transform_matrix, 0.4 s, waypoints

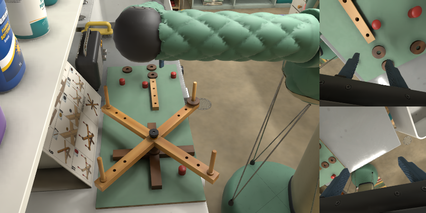R 733 -334 270, 0 0 -100, 0 -100 0, 110. L 663 -4 95, -1 1 -100, 89 -46 -1, 59. Camera 399 1017 769, 17 -73 -66, -97 -24 1
right matrix: 1.000 0.000 -0.002 0.733 0.000 -1.000 -0.001 -0.334 -0.002 0.001 -1.000 0.270; gripper: 0.110
left matrix: 0.464 0.886 -0.012 0.663 0.886 -0.464 0.005 -0.004 -0.001 -0.013 -1.000 0.095; gripper: 0.059

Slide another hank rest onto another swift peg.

right matrix: 1.000 0.000 -0.003 0.733 0.000 -1.000 -0.001 -0.334 -0.003 0.001 -1.000 0.270
left matrix: 0.448 0.894 -0.004 0.678 0.894 -0.448 0.001 -0.019 -0.001 -0.004 -1.000 0.054
